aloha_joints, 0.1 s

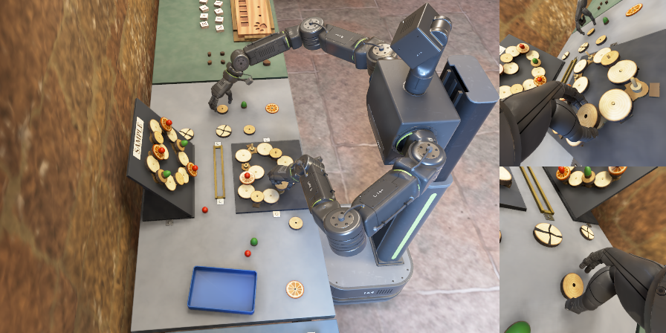R joints 73 57 -91 68 106 -38 -31, 611 -370 31, 0 0 -100, 86 50 0, 59, tips 13 3 104, 20 74 105, 5 75 105, -8 34 56, -18 32 50. L joints 88 41 -113 127 37 -51 67, 421 46 54, 0 0 -100, -77 64 0, 41, tips 13 -11 105, 20 -64 106, 6 -65 106, -8 -36 47, -18 -35 43. Torso joints 694. Base. Camera 598 868 1259, -5 -60 -80, -100 7 1
[1.532, 0.717, -1.979, 2.215, 0.645, -0.894, 1.175, 0.51, 0.013, -0.011, 0.105, 0.020, -0.064, 0.106, 0.006, -0.065, 0.106, -0.008, -0.036, 0.047, -0.018, -0.035, 0.043, 1.280, 1.000, -1.593, 1.181, 1.850, -0.665, -0.534, 0.73, 0.013, 0.003, 0.104, 0.020, 0.074, 0.105, 0.005, 0.075, 0.105, -0.008, 0.034, 0.056, -0.018, 0.032, 0.050, 0.694, 0.000, 0.000, 0.000]

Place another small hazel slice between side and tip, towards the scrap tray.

[1.528, 0.713, -1.979, 2.208, 0.643, -0.891, 1.175, 0.32, 0.014, -0.023, 0.104, 0.020, -0.058, 0.105, 0.005, -0.057, 0.104, -0.009, -0.036, 0.047, -0.018, -0.035, 0.043, 1.280, 1.000, -1.593, 1.181, 1.850, -0.665, -0.534, 0.73, 0.013, 0.003, 0.104, 0.020, 0.075, 0.105, 0.005, 0.075, 0.105, -0.008, 0.034, 0.056, -0.017, 0.032, 0.050, 0.694, 0.000, 0.000, 0.000]
